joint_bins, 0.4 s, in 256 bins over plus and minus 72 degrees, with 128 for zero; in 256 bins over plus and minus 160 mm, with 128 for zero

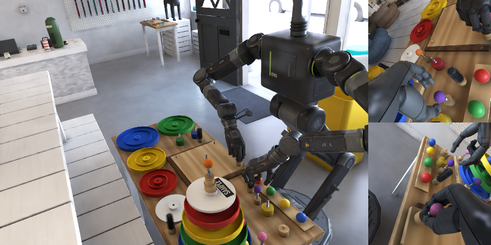R joints 52 38 -92 118 45 -46 9, 287 -6 61, 0 0 -100, 23 97 0, 0, tips 15 42 124, 24 55 125, 6 50 124, -10 40 64, -21 39 58. L joints 52 71 -82 125 49 -38 22, 351 215 110, 0 0 -100, -73 69 0, 39, tips 15 -20 124, 24 -74 125, 7 -74 125, -10 -40 66, -21 -39 60. Torso joints 318. Base. Camera 890 879 845, -33 -81 -48, -90 42 -10

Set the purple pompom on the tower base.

127 128 128 127 127 129 128 0 128 126 129 128 128 128 128 129 129 128 128 126 129 128 126 128 128 128 128 128 128 128 105 128 128 128 128 128 128 128 128 128 128 128 128 128 128 128 128 128 128 128
